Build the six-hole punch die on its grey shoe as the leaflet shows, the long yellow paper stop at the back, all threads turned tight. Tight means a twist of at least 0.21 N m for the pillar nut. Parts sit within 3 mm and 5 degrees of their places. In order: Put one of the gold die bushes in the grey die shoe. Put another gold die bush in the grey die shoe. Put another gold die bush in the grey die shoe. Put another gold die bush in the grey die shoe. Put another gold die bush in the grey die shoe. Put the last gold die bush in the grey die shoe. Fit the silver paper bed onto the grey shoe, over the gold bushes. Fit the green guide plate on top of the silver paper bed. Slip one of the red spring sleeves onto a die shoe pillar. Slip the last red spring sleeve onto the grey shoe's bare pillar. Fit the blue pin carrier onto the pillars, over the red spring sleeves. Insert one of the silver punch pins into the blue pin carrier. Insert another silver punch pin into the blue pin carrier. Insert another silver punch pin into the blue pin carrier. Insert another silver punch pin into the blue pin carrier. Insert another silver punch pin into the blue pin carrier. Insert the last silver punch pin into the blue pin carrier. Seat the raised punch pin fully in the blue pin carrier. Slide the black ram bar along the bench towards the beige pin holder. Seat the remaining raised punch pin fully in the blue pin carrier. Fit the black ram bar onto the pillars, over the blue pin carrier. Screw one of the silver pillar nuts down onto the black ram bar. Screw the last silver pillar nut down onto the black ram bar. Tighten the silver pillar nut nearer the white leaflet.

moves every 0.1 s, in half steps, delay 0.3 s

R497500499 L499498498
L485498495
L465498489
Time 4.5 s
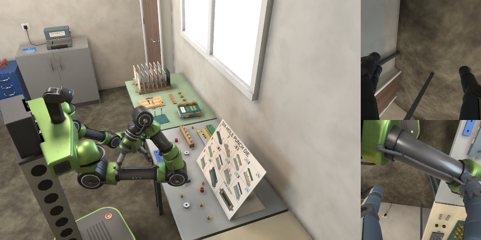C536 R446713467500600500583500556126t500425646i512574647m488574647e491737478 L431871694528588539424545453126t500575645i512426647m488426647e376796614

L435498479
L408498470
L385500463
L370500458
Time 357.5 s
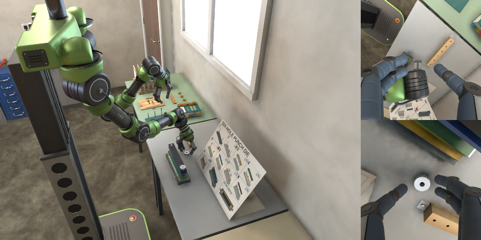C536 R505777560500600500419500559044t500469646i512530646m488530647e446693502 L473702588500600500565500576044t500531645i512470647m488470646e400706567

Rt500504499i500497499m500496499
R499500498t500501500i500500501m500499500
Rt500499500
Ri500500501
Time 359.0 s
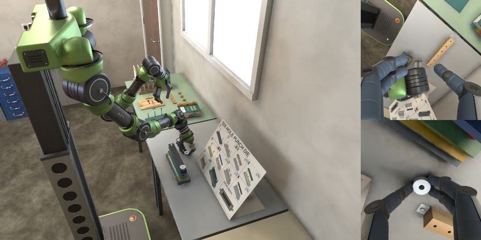C536 R505779560500600500419500559023t500479647i512519647m488519647e446692503 L473702588500600500565500576044t500531645i512470647m488470646e400706567

Ri500492498
hold
hold
R499476498500496500500 L493494511500494500500
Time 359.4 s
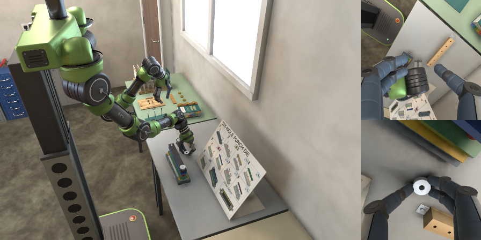C536 R505779560500600500419500559021t500480645i512519647m488519646e446693503 L473702588500600500565500576044t500531645i512470647m488470646e400706567

R496450498500490500500 L488492526500490500500
R490416495500478500500 L478496551500482500500
R475390490500468500500 L469504568500478500500
R454380484500462500500 L465516580500474500500
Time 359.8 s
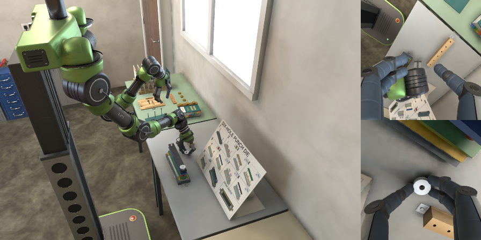C536 R505778560500600500419500558021t500481645i512519647m488519647e446693503 L473702589500600500564500576044t500531645i512470647m488470646e400706567

R436384476500460500500 L465526580500474500500
R417404472500460500500 L472532565500476500500
R407430468500462500500 L479532546500482500500
R414462468500468500500 L489522523
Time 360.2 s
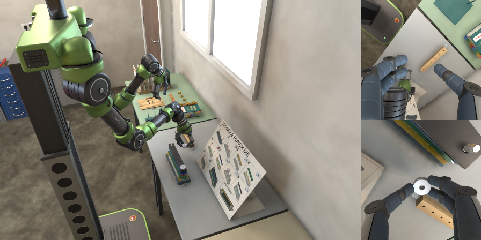C536 R501761559500600500410500544021t500481645i512519647m488519647e440698495 L469703600500600499555500584044t500531645i512470647m488470646e399706569

R432486474500476500500 L494512509503494501500
R459498483500484500500
R479502492
hold
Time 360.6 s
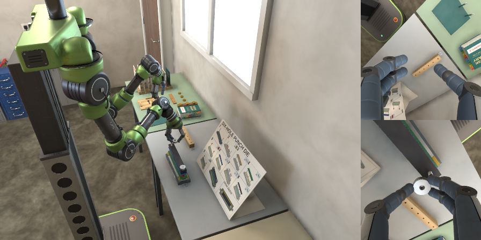C536 R487751555501600500403501525021t500481645i512519647m488519647e431704484 L466707607500600499547501588044t500531645i512470647m488470646e396707569

hold
hold
hold
hold
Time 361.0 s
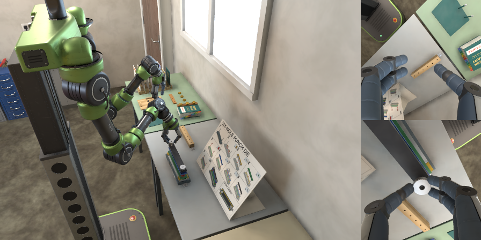C536 R483751554501600500402501520021t500481645i512519647m488519647e428705480 L466708608500600500546500589044t500531645i512470647m488470646e395707569

hold
R498498497
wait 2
R498500497498500501500 L498498497
R498504497
R499508498
R499510498498500501500
R499512498
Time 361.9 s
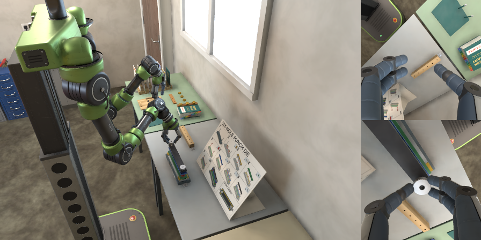C536 R483751553501600500402501520021t500481645i512519647m488519647e428705480 L466708608500600500546500589044t500531645i512470647m488470646e395707569

R499512498
R499512498
R498510497
R498506497
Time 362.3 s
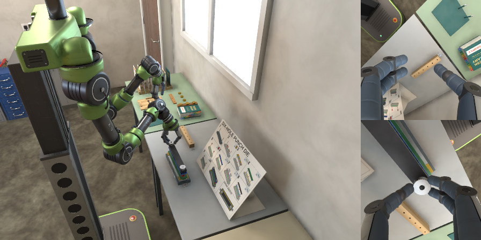C536 R483753553500600499402500520021t500481645i512519647m488519646e428705480 L465708607500600500546500589044t500531645i512470647m488470646e395707569

hold
hold
hold
Rt500507498i500494498m500495499
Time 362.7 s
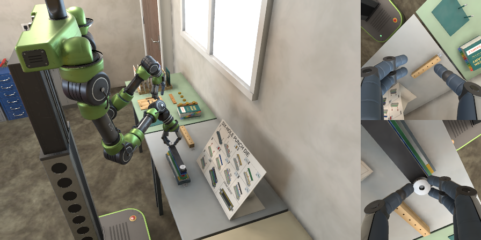C536 R483754553500600499402500520021t500481645i512519647m488519646e428705480 L466708607500600500546500589044t500531645i512470647m488470646e395707569

R496498500t500502499i500498499m500498499
R489498521t500499500i500501500m500501500
R480500540503500501500t500498500i500502500m500502500
R466500544503496501500t500498500i500504500m500505500
R457500529503492501500t500498499i500505500m500506500
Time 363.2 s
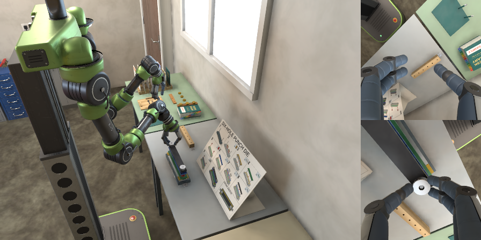C536 R483755554500600499402500520022t500479646i512519647m488518646e428705480 L465708607500600500546500589044t500531645i512470647m488470646e395707569

R471500502502490499500t500497499i500506500m500506500
R491498478502488499500
R505498462500488500500t500500499
R509500454500488500500t500502499
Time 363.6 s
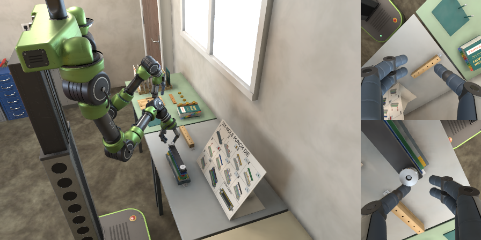C536 R478755560500600500401500517035t500472646i512524647m488524646e428704483 L466708608500600500546500589044t500531645i512470647m488470646e395707569

R500500451498488501500
R489500452498488501500t500507499
R475500456500488500500t500509498
R465500463500488500500t500510498
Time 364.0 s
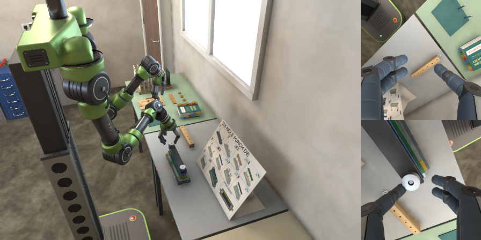C536 R480755556500600500401500510042t500466646i512526647m488526647e427705479 L466708608500600500546500589044t500531645i512470647m488470646e395707569

R450500477500488500500t500511498
R441498499500488500500t500511498
R451498535500488500500t500507499
R472498562500488500500t500499501
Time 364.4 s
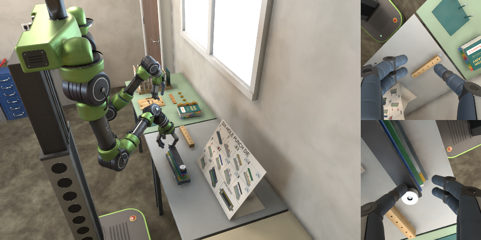C536 R477755548500600500400500504039t500470645i512526647m488526647e424707472 L466708607500600500546500589044t500531645i512470647m488470646e395707569

R510500562500488500500t500495502
R538500542500488500500
R550500512500488500500
R545498486500488500500t500498500
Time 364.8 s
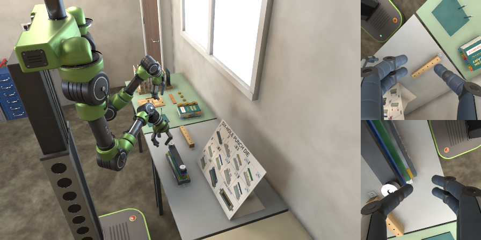C536 R470755554500600500400500497032t500477644i512526647m488526647e423707471 L465708607500600500546500589044t500531645i512470647m488470646e395707569

R537500468500488500500t500495501
R527500457500488500500
R516502446500488500500t500495501
R502504442500488500500
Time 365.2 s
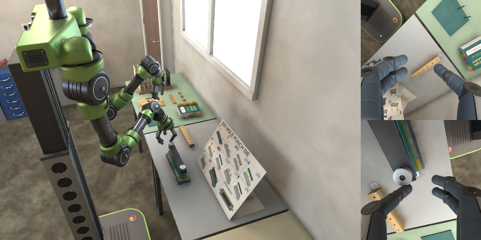C536 R477755558500600500401500490032t500477645i512526647m488526647e426706477 L465708608500600500546500589044t500531645i512470647m488470646e395707569

R488502446500488500500t500504499
R475500452500488500500t500507499
R456500466500488500500t500508498
R442500482500488500500t500509498
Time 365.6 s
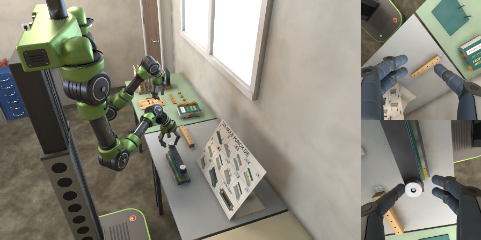C536 R480755551500600500402500483043t500466647i512526647m488526647e424707471 L466708607500600500546500589044t500531645i512470647m488470646e395707569

R443498521500488500500
R458498554500488500500t500502500
R494500563500488500500t500499501
R527500551500488500500t500498501
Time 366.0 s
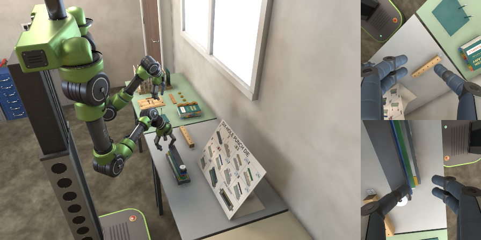C536 R473755546500600500403500476035t500474645i512526647m488526647e421707464 L465708607500600500546500589044t500531645i512470647m488470646e395707569

R544500522500488500500
R547498497500488500500
R542500476500488500500t500496501
R536500466500488500500t500495501
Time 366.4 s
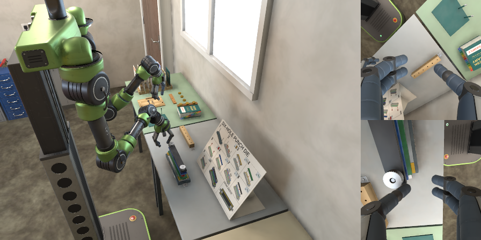C536 R472755555500600500405500469033t500476645i512526647m488526647e422707469 L466708608500600500546500589044t500531645i512470647m488470646e395707569

R527502453497490499500t500494501
R516504446498490501500
R501502445500490500500t500504499
R486500447500488500500t500507499
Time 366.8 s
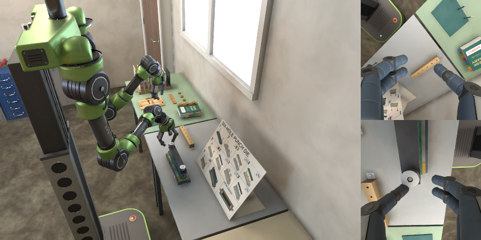C536 R479755554500600500408500461042t500467647i512526647m488526647e424707470 L465708608500600500546500589044t500531645i512470647m488470646e395707569

R465498456500488500500t500508498
R446500470500488500500t500509498
R439500507500488500500t500507498
R446500543500488500500
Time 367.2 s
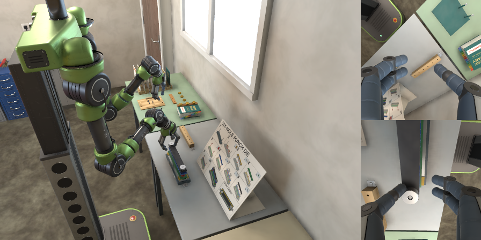C536 R479755545500600500410500456040t500469646i512526647m488526647e420707463 L466708607500600500546500589044t500531645i512470647m488470646e395707569

R479500558500488500500t500500501
R513500555500488500500t500498501
R537498533500486500500
R544498510500486500500
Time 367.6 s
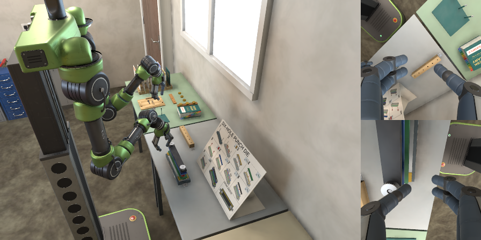C536 R471755549500600500413500450033t500475644i512526647m488526647e420707462 L465708607500600500546500589044t500531645i512470647m488470646e395707569

R545498489500488500500t500495501
R542500476500488500500
R535502462499490498500t500495501
R524502452500490500500
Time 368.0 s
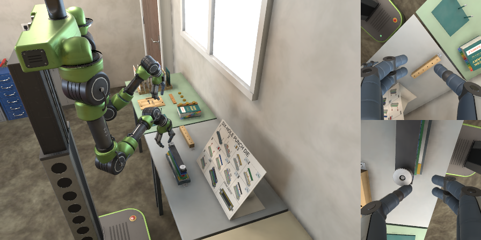C536 R475755555500600500417500444032t500477645i512526647m488526647e422707467 L465708608500600500546500589044t500531645i512470647m488470646e395707569

R512502448500490500500
R505500447500488500500t500507499
R510500468500488500500t500509499
R518498496500488500500t500510499
